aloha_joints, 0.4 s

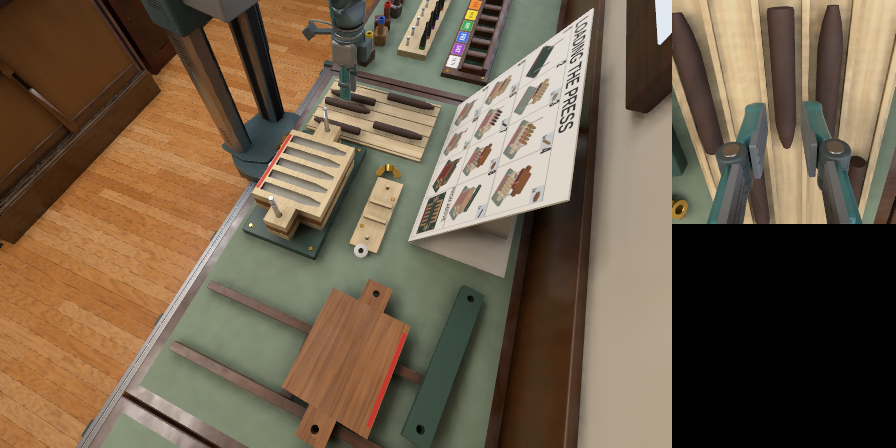R joints 13 86 17 26 0 -86 154, 537 -115 70, 0 0 -100, -21 98 0, 23. Torso joints 641. Base. Camera 902 -627 580, -30 34 -89, 81 59 -4
[0.232, 1.505, 0.017, 0.026, 0.000, -1.509, 2.694, 0.24, 0.641, 0.000, 0.000, 0.000]

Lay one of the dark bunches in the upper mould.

[0.233, 1.477, 0.017, 0.026, 0.001, -1.480, 2.693, 0.24, 0.641, 0.000, 0.000, 0.000]
